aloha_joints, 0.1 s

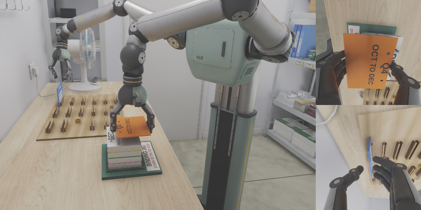R joints -37 124 -21 59 -6 62 -28, 500 -714 151, 26 24 -93, -83 54 -10, 22, tips 0 -21 145, 23 19 147, 0 19 146, -23 19 147. L joints 115 6 -120 85 -64 27 -43, 566 13 130, 1 -1 -100, 86 -52 1, 99, tips 0 60 145, 23 -56 147, 0 -56 147, -23 -56 147. Torso joints 774. Base. Camera 1026 614 485, -65 -68 -34, -73 68 3
[2.011, 0.108, -2.090, 1.479, -1.122, 0.471, -0.744, 0.78, 0.000, 0.060, 0.145, 0.023, -0.056, 0.147, 0.000, -0.056, 0.147, -0.023, -0.056, 0.147, -0.652, 2.161, -0.365, 1.036, -0.107, 1.079, -0.491, 0.18, 0.000, -0.021, 0.145, 0.023, 0.019, 0.147, 0.000, 0.019, 0.146, -0.023, 0.019, 0.147, 0.774, 0.000, 0.000, 0.000]

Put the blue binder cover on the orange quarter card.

[2.009, 0.103, -2.092, 1.469, -1.122, 0.475, -0.748, 0.66, 0.000, 0.049, 0.146, 0.023, -0.049, 0.147, 0.000, -0.051, 0.148, -0.023, -0.050, 0.147, -0.657, 2.158, -0.363, 1.037, -0.105, 1.075, -0.492, 0.18, 0.000, -0.022, 0.145, 0.023, 0.019, 0.146, 0.000, 0.019, 0.146, -0.023, 0.019, 0.147, 0.774, 0.000, 0.000, 0.000]
